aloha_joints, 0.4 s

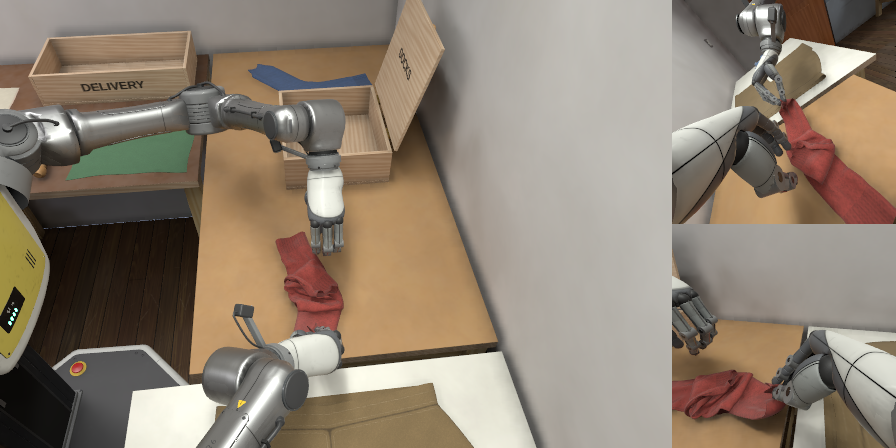R joints 78 67 -78 107 -114 35 -94, 635 -95 890, 3 60 -80, 100 -2 2, 0, tips 17 39 135, 25 54 136, 7 54 137, -11 52 131. L joints 64 44 -38 97 96 -83 -27, 654 105 921, -1 0 -100, -5 100 0, 33, tips 14 -26 134, 25 -75 135, 6 -75 135, -12 -76 131. Torso joints 587. Base. Camera 621 -522 1697, 7 65 -76, 100 -9 1
[1.120, 0.772, -0.658, 1.698, 1.675, -1.445, -0.470, 0.32, 0.014, -0.026, 0.134, 0.025, -0.075, 0.135, 0.006, -0.075, 0.135, -0.012, -0.076, 0.131, 1.368, 1.165, -1.363, 1.870, -1.998, 0.603, -1.642, 0.00, 0.017, 0.039, 0.135, 0.025, 0.054, 0.136, 0.007, 0.054, 0.137, -0.011, 0.052, 0.131, 0.587, 0.000, 0.000, 0.000]

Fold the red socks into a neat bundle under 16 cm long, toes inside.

[1.146, 0.718, -0.680, 1.646, 1.653, -1.435, -0.489, 0.32, 0.015, -0.025, 0.134, 0.025, -0.075, 0.135, 0.006, -0.075, 0.135, -0.012, -0.076, 0.131, 1.323, 1.180, -1.345, 1.876, -2.020, 0.566, -1.583, 0.00, 0.018, 0.053, 0.130, 0.023, 0.045, 0.133, 0.006, 0.048, 0.134, -0.011, 0.052, 0.131, 0.587, 0.000, 0.000, 0.000]
